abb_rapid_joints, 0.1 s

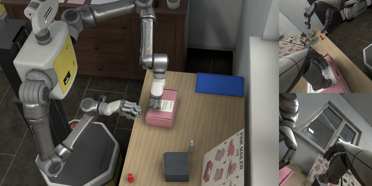R joints 1 26 -54 131 -70 -66 71, 481 -122 927, 85 -6 -53, 53 -4 85, 53, tips 13 16 134, 25 85 136, 7 86 135, -12 86 131. L joints 82 51 -97 116 90 -30 -14, 545 42 826, 1 1 -100, 0 100 1, 40, tips 14 -22 134, 25 -78 135, 6 -78 134, -11 -79 131. Torso joints 667. Base. Camera 777 -1094 2259, -17 63 -76, 98 19 -6
T_ROB_R: MoveAbsJ [1.4,25.5,-53.6,130.7,-70.2,-66.2,71.0], vmax, fine, tool0;
T_ROB_R: g_MoveTo 53.3;
T_ROB_R: Set_thumb [12.9,16.1,134.2];
T_ROB_R: Set_index [24.8,85.3,135.5];
T_ROB_R: Set_middle [6.6,86.0,135.1];
T_ROB_R: Set_ring [-11.7,86.4,131.5];
T_ROB_L: MoveAbsJ [81.8,51.2,-96.5,115.6,90.1,-29.9,-14.1], vmax, fine, tool0;
T_ROB_L: g_MoveTo 40.0;
T_ROB_L: Set_thumb [13.9,-21.9,133.9];
T_ROB_L: Set_index [25.1,-78.3,134.9];
T_ROB_L: Set_middle [6.4,-78.0,134.3];
T_ROB_L: Set_ring [-11.4,-79.4,131.2];
Set_torso [666.9];
Set_base [0.0,0.0,0.0];

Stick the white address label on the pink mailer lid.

T_ROB_R: MoveAbsJ [1.6,25.4,-53.6,131.0,-69.9,-66.4,70.5], vmax, fine, tool0;
T_ROB_R: g_MoveTo 53.4;
T_ROB_R: Set_thumb [12.8,16.7,134.1];
T_ROB_R: Set_index [24.7,84.9,135.5];
T_ROB_R: Set_ring [-11.6,86.6,131.5];
T_ROB_L: MoveAbsJ [83.0,51.7,-96.3,115.8,92.1,-30.8,-14.8], vmax, fine, tool0;
T_ROB_L: g_MoveTo 41.3;
T_ROB_L: Set_thumb [14.1,-22.1,133.9];
T_ROB_L: Set_index [25.0,-79.5,135.2];
T_ROB_L: Set_middle [6.6,-79.5,134.8];
T_ROB_L: Set_ring [-11.4,-79.3,131.2];
Set_torso [664.6];
Set_base [-0.2,0.0,0.0];
